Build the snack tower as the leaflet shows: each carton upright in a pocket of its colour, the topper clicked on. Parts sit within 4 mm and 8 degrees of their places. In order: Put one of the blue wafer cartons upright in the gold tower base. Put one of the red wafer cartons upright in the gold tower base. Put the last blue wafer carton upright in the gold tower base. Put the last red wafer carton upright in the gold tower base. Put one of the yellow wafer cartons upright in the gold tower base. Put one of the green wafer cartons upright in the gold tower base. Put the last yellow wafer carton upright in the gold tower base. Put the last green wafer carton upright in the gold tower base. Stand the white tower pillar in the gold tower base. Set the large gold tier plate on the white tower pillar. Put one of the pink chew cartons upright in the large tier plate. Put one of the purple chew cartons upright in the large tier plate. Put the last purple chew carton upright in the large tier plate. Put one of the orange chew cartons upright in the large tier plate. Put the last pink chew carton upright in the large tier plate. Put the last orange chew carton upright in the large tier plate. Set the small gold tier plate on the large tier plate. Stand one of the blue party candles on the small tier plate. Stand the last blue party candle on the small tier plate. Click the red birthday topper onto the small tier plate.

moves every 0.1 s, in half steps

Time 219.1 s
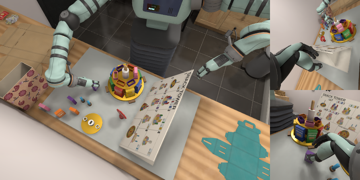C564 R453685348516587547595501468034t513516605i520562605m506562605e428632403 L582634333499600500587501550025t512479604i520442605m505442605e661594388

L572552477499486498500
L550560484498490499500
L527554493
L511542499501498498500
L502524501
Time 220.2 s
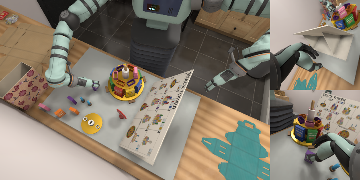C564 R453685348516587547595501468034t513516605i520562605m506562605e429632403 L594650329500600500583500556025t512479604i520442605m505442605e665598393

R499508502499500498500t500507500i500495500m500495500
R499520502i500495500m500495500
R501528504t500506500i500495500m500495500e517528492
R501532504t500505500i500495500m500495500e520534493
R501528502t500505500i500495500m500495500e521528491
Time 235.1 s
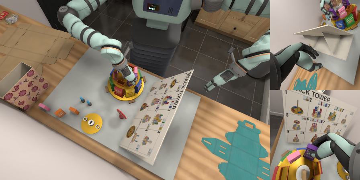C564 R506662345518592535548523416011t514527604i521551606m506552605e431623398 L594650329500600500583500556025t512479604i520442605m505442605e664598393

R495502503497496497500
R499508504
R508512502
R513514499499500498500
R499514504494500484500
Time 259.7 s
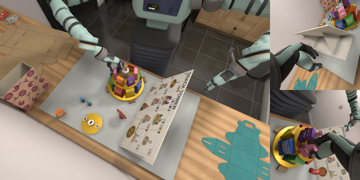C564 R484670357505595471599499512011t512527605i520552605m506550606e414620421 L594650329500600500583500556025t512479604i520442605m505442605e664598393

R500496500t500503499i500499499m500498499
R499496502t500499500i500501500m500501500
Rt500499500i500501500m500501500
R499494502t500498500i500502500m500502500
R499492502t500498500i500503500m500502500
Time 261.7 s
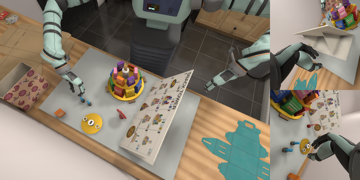C564 R437672324483591462590499456025t512520605i520558605m506558605e414621422 L594650329500600500583500556025t512479604i520442605m505442605e664598393

R423530447492530506500
R423528447492530506500
R425526447492530506500
R432526451494526507500
R445528459497522505500
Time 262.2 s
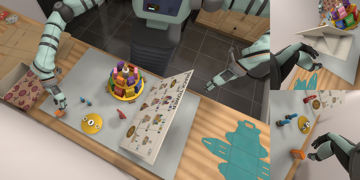C564 R416680310470588463576499435025t512520605i520558605m506558605e421628412 L594650329500600500583500556025t512479604i520442605m505442605e664598393

R465528474497516505500
R482528489
R494520498
R499510502
hold
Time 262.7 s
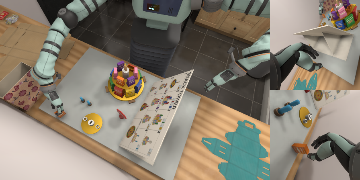C564 R413686307466587464573500431025t512520605i520558605m506558605e426632407 L594650329500600500583500556025t512479604i520442605m505442605e665598393

R501498502500502500500
hold
hold
R501506502
R501516504498500501500
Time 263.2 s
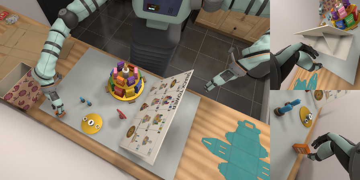C564 R413688307466587464572500431025t512520605i520558605m506558605e426633407 L594650329500600500583500556025t512479604i520442605m505442605e664598393

R501524504
R501528502
R501526502
R501518504
R501508502
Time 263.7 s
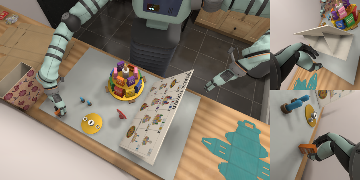C564 R413694307465586463572500431025t512520605i520558605m506558605e428637406 L594650329500600500583500556025t512479604i520442605m505442605e664598393

R501500502
hold
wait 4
R501494502
hold
hold
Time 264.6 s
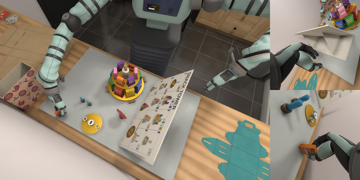C564 R413695307465586463572500431025t512520605i520558605m506558605e429637406 L594650329500600500583500556025t512479604i520442605m505442605e664598393

hold
Rt500506500i500496500m500495500
hold
Rt500506500i500496500m500494500
Rt500506500i500496500m500494500
Rt500504500i500496500m500494500
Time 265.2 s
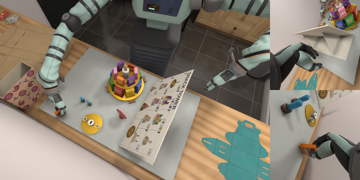C564 R413695307465586463572500431013t512526605i520553605m506552606e429637406 L594650329500600500583500556025t512479604i520442605m505442605e664598393

Rt500500499i500495500m500500499
Rt501505498i500499499m499497498
Rt501511497i499498499m499495498
Rt502516496i499497499m499493498
Ri499495498m500493497
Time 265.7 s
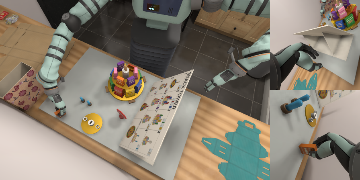C564 R413695307465586463572500431011t513528605i520553605m505551606e429637406 L594650329500600500583500556025t512479604i520442605m505442605e664598393

Rt501514496i499494498m500492497
hold
hold
R501488504e497488497
R503474505500498500500e489482503
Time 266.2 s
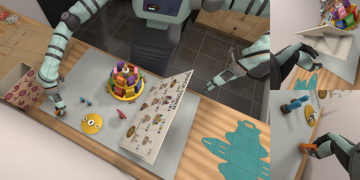C564 R413694307465586463572500431011t513528605i520552605m505551606e428636406 L594650329500600500583500556025t512479604i520442605m505442605e664598393

R509454513502494501500e479476515
R518440525502486501500e468468529
R530436543502476501500
R543444559504468499500
R549454566506462500500
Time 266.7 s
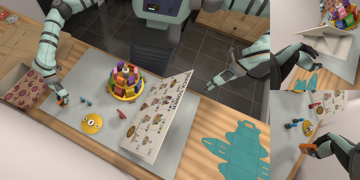C564 R421679318472587459585502447011t513528605i520552605m505551606e418627416 L594650329500600500583500556025t512479604i520442605m505442605e665598393

R551462565506460500500t500513495
R553466566506460500500
R554464564506460502500
R554464562506458502500
R557464560506458502500
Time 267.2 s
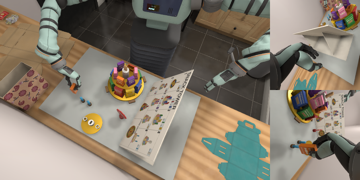C564 R435670334486589456598506482011t513528604i520552605m506551606e412622427 L594650329500600500583500556025t512479604i520442605m505442605e664598393

R557466558506458502500e493472513
R560466557505458503500e495476511
R562464555505458503500e498484508
R563464552505458503500e500486500
R566466548503458503500e503488490
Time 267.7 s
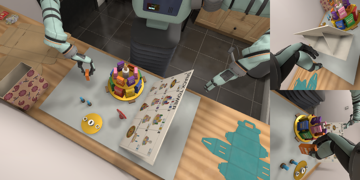C564 R452661349500590457597510520011t513528604i520552605m506551606e411615430 L594650329500600500583500556025t512479604i520442605m505442605e664597393

R566466546503458503500e504488485
R569464545503458503500t499513496
R572464542503458505500
R573464536503458505500
R574464532501458504500
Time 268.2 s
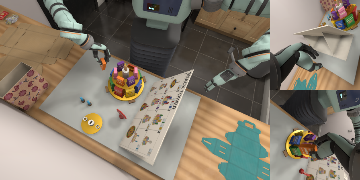C564 R470653359510591461584513553011t512528604i519552605m506551606e412612425 L594650329500600500583500556025t512479604i520442605m505442605e664598393

R577466530501460504500
R579468529501460504500
R580474527501458504500
R580484525499458504500
R578502525499460504500
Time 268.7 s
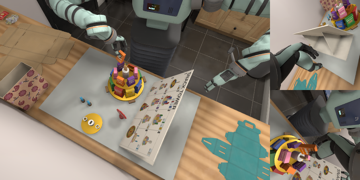C564 R494647367521592467553518583011t512528604i519552605m506551606e420611410 L594650329500600500583500556025t512479604i520442605m505442605e664598393

R570522525499464504500
R553544520499474504500
R534558513498482501500
R514554508
R503540505
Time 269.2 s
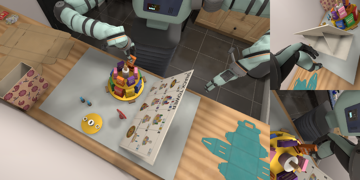C564 R505660371524592470537519591011t512528604i519552605m506551606e428620401 L594650329500600500583500556025t512479604i520442605m505442605e664598393

R499522504500500500500
R499510502
hold
hold
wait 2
Rt501513496m499492496
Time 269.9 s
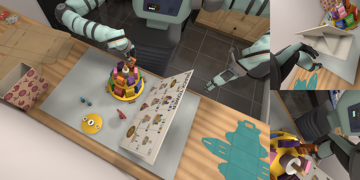C564 R505662371524592471537519591011t512528604i519552605m506551606e428622401 L594650329500600500583500556025t512479604i520442605m505442605e664598393

hold
hold
hold
hold
R497498503
hold
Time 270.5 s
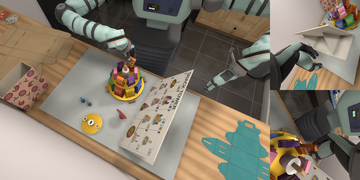C564 R505662371524592471537519591011t512528605i519552605m505551606e428622401 L594650329500600500583500556025t512479604i520442605m505442605e664598393

hold
R499498502
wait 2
R499496502500502500500
R499498502500506500500
R499502502
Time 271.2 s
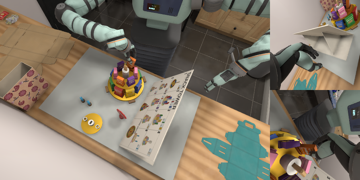C564 R505663371524592470539519590011t512528605i519552605m505551606e428623401 L594650329500600500583500556025t512479604i520442605m505442605e664598393

R499506502
R507512506
R511514507501500496500
R498516501506500483500
R483516494514500471500
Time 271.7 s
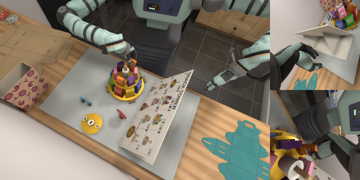C564 R505667371531591474541512591011t512528605i519552605m505551606e428627403 L595650329500600500583500556025t512479604i520442605m505442605e664598393

R475518491515500467500
R479518494512500470500
R488510499507500481500
hold
hold
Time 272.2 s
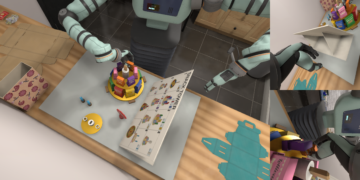C564 R502670370548586481541498591011t512528604i519552605m505551606e425634408 L594650329500600500583500556025t512479604i520442605m505442605e664598393

hold
Rt501510498i500496499m500494498
R499496502t500503499i500499499m500498499
Rt500499500i500501500m500501500
Ri500501500m500501500
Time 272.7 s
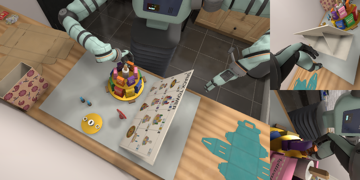C564 R502670370547586481541498591014t512526605i520553605m505552606e425634408 L594650329500600500583500556025t512479604i520442605m505442605e664598393

R499496502t500499500i500502500m500502500
R499492502t500498500i500503500m500502500
R499488502t500494499i500506500m500506499
R499480502i500504500
R496456501502504501500t501497500m500503500
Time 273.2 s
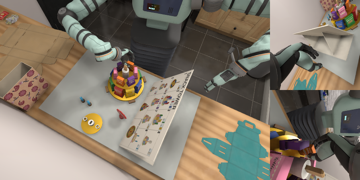C564 R502666369547586481542498591025t512521604i520558605m505558605e425632408 L594650329500600500583500556025t512479604i520442605m505442605e664598393

R486436498501510502500e483454502
R464446495501526504500
R445470490505542505500
R436494485506550508500
R432508482506552508500
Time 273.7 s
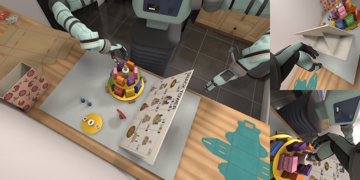C564 R489658366534589470570498572025t512521605i520558605m505558606e417623416 L594650329500600500583500556025t512479604i520442605m505442605e665598393

R435514479507552506500
R440518476507554506500
R443518475509554506500
R445516473509554506500
R450516468509556504500
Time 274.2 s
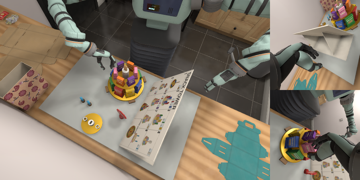C564 R474663359514593466595498533025t512521605i520558605m505558606e412620427 L594650329500600500583500556025t512479604i520442605m505442605e664598393

R454518463510556503500
R456518462510556503500e497488505
R459518458508556502500
R462516455508556500500
R467516454509556498500
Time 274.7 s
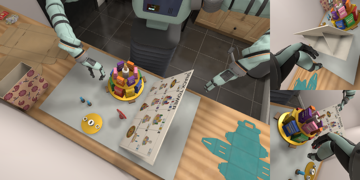C564 R460669346494596474597499474025t512521605i520558605m505558606e412618428 L594650329500600500583500556025t512479604i520442605m505442605e664598393

R472518449509556498500
R475516446509556498500
R478516443507556496500
R482518442507556496500
R487518441508556494500
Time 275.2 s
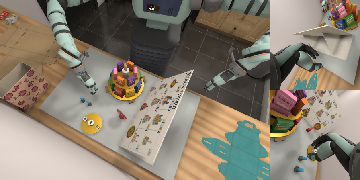C564 R454675331488599488570500428025t512521605i520558605m505558606e415619420 L594650329500600500583500556025t512479604i520442605m505442605e664598393

R490516437506556493500
R492516436504554493500
R496516435504554493500
R499516432502554492500
R504516431502554492500
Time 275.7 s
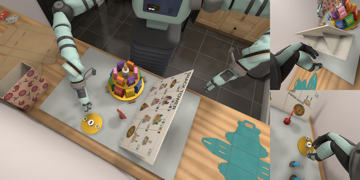C564 R452681312493600498525500403025t512521605i520558605m505558606e424623406 L594650329500600500583500556025t512479604i520442605m505442605e664598393

R506518431502552492500
R507522434500550494500
R508530444499542496500
R507538458499532496500
R504540476499520498500
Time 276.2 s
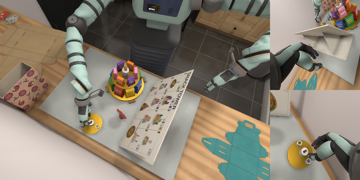C564 R453689297500600501486501401025t512521605i520558605m505558606e440629392 L594650329500600500583500556025t512479604i520442605m505442605e665598393

R504538493498508499500
R502524501
R499508502
hold
R501498502
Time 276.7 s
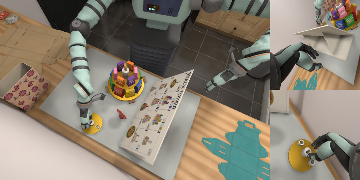C564 R454694296500600500485500401025t512521605i520558605m505558606e443632390 L594650329500600500583500556025t512479604i520442605m505442605e665598393

R501498502
hold
Rt500498500i500502501m500502500
R501498504t500492500i500508501m500508500
R501502504t500492500i500508500
R501508504
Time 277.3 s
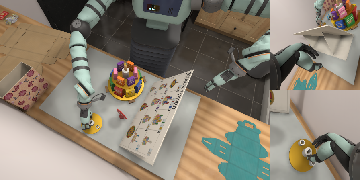C564 R454695296500600500485500401038t512514605i520565606m505565606e444632390 L594650329500600500583500556025t512479604i520442605m505442605e665598393

R501514504
R499520504
R499524504
R499520504498502499500
R501512502
